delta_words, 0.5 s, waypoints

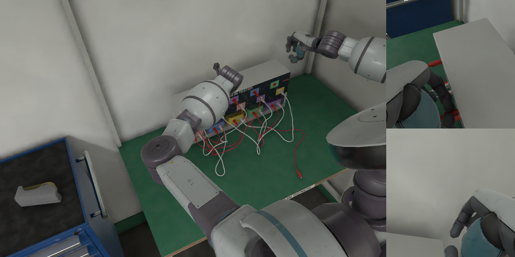R 361 865 1231, -33 90 30, -9 -34 93, 6, tips 24 39 133, 26 78 135, 9 54 93. L 17 1012 1047, 22 87 45, 82 -41 40, 0, tips 24 -46 133, 30 -69 136, 9 -56 78. Base. Camera 1190, -6 73 68, 100 8 0

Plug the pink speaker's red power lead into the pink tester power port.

R down 12 near 15 tipnear 1 ccw 4 open 1t500499500i500500500m500500500 L left 3 down 1 away 5 tipaway 0t500497499i500504498m500500500 B500500500
